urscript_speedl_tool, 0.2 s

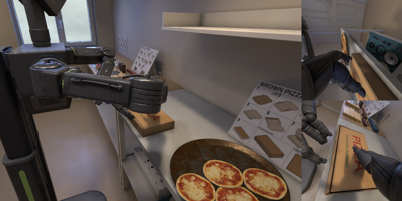R -10 444 806, -18 97 -16, 4 17 98, 24, tips 47 87 62, 23 120 82, 3 128 85, -15 119 86, -34 104 70. L -112 435 833, 64 71 30, -42 0 91, 81, tips 13 11 103, 20 -89 104, 5 -90 105, -8 -34 55, -18 -32 50. Base. Camera 1380, 0 40 92, 100 0 0

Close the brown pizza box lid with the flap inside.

speedl(in_tool([0.014, -0.025, -0.102, -0.22, -0.13, -0.06]), a=5) # right
rq_move(177) # right
set_thumb([0.000, 0.000, 0.000]) # right
set_index([0.000, 0.000, 0.000]) # right
set_middle([0.000, 0.000, 0.000]) # right
set_ring([0.000, 0.000, 0.000]) # right
set_little([0.000, 0.000, 0.000]) # right
speedl(in_tool([-0.134, 0.151, -0.075, -0.10, 0.47, -0.21]), a=5) # left
rq_move(0) # left
set_thumb([0.000, 0.000, 0.000]) # left
set_index([0.000, 0.000, 0.000]) # left
set_middle([0.000, 0.000, 0.000]) # left
set_ring([0.000, 0.000, 0.000]) # left
set_little([0.000, 0.000, 0.000]) # left
set_base([0.000, 0.000, 0.00])
